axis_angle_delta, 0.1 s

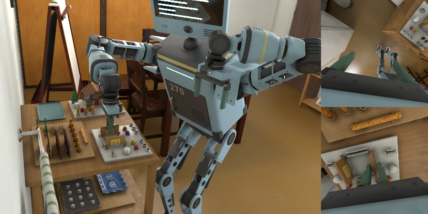R 491 -68 56, 0 0 -100, -34 -94 0, 17. L 316 295 289, 0 0 -100, 0 -100 0, 110. Base. Camera 1170 905 740, -64 -64 -43, -73 68 8

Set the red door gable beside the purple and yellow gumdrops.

right position: 0.0 0.0 0.8; rotation: 0.32 0.94 -0.09 0.1
base: 0.0 0.0 0.0
